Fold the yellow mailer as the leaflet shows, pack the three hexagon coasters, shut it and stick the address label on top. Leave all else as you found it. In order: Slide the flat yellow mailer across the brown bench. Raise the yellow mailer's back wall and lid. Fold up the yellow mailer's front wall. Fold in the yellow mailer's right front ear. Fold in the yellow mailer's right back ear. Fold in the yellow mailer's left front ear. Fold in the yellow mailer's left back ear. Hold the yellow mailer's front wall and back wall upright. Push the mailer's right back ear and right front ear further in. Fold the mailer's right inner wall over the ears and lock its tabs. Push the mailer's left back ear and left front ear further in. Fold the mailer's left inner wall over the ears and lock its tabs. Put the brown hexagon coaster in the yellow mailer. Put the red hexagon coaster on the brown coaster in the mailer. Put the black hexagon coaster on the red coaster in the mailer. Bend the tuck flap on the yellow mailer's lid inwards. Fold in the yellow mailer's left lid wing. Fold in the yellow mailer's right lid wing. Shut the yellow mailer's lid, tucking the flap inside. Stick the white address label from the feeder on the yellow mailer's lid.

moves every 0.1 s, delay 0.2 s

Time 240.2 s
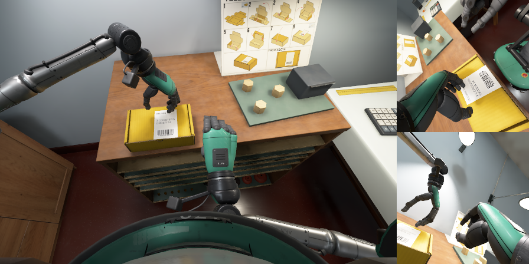C557 R506593313489546588503411546010t515529625i515564626m507544574r490540566l478539560e594592239 L469607338466594495407466486052t515486624i521420625m504420625r488420622l473417609e401555283 E500554

R513494508498499497500t500495500i500505500 L493488499t500506500i500494500m500494500r500494500l500494500e493492498
R526488516497498494500t500490500i500510500 L485476497t500511500i500489500m500489500r500488500l500490499
R530486518497498494500t500485500i500515500e530475509 L476468494t500516500i500484500m500484500r500484500l500488497
R525489514498499495500t500483500i500517500 L469468491t500518500i500483500m500483500r500484500l500487495
R514493508t500482500i500518500 L462470490t500516499m500485500r500487500l500488494
R504497502500500498500t500482500i500518500 L458474489i500492499r500492500l500492496
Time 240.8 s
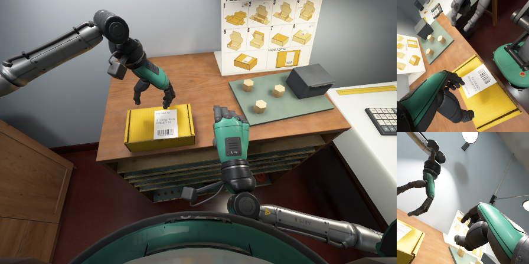C557 R514590318490549587497413549024t515520625i515574626m507544574r490540566l478539560e602586241 L463599337466594495407466486073t515496624i521409625m504409625r488408622l472407608e396551281 E500554

Rt500482499i500517499 L456479487r500495500l499495497
R500500500500500500500t500484498i500514498 L456484487r500497500
L459489488
L463492489
L470496491
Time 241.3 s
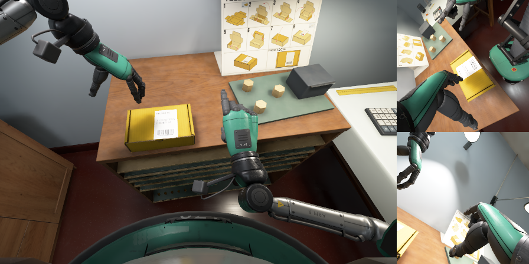C557 R518588320491550586494413550066t515492624i515602625m506544574r490540566l478539560e606583242 L442587331467594495407466486096t515512623i521396625m504394625r488394622l472398603e384544268 E500554

L476498492
L486499496
hold
L499500500
R500500500
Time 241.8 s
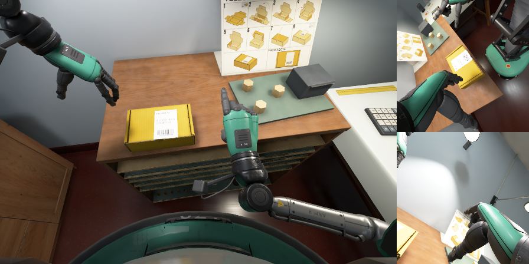C557 R518588320491550586494413550072t515488623i515604624m506544574r490540566l478539560e606582242 L428584327467594495407466486096t515512623i521396625m504394625r488393622l472398604e378540258 E500554

L500500500
hold
hold
hold
hold
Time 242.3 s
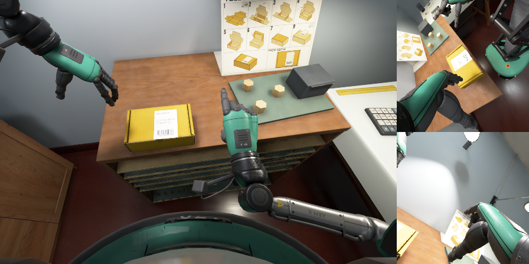C557 R518588320491550586494413550072t515488623i515604624m506544574r490540566l478539560e606583242 L427585327466594494407466486096t515512623i521396625m504394625r488393622l472398604e378541258 E500554

hold
hold
hold
hold
